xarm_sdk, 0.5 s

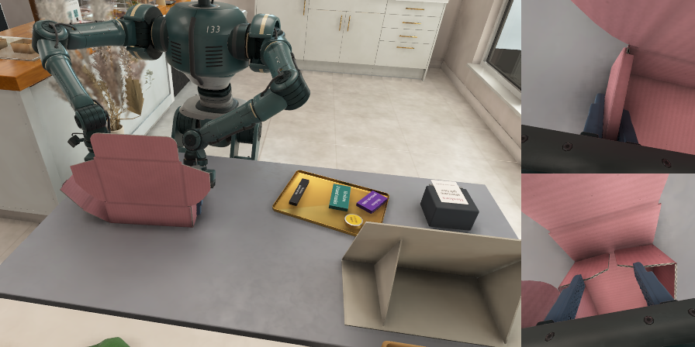R 497 -126 88, 0 9 -100, -99 -17 -2, 69. L 470 111 22, 40 8 -91, 19 -98 0, 12. Base. Camera 1240 472 720, -81 -18 -56, -23 97 3
right.set_servo_cartesian([497.0, -125.9, 88.0, -179.1, 4.9, -80.2])
right.set_gripper_position(530)
left.set_servo_cartesian([469.6, 111.3, 22.1, -179.8, -23.8, 10.7])
left.set_gripper_position(93)
base.move(0.0, 0.0, 0.0)

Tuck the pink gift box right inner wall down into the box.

right.set_servo_cartesian([497.4, -126.5, 82.8, -179.5, 4.7, -80.2])
right.set_gripper_position(533)
left.set_servo_cartesian([469.6, 114.1, 3.6, -179.7, -23.8, 10.5])
left.set_gripper_position(106)
